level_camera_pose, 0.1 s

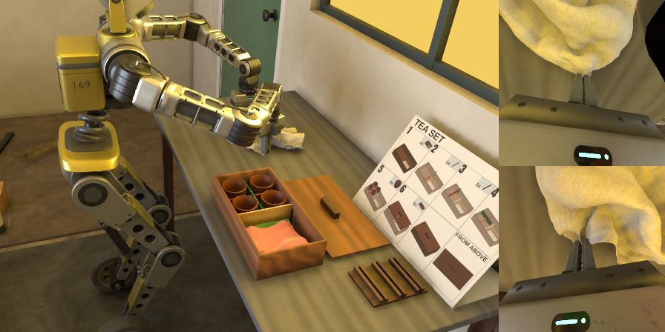R 107 789 1352, 0 100 0, 71 0 71, 4. L 38 767 1502, 0 100 0, -93 0 -37, 1. Base. Camera 803, 4 53 84, 100 -7 0
R527697588500600500571500571004 L510692625500600500407500463001 B500500500

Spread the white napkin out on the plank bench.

R527698588500600499571500571000 L510692625500600500407500463000
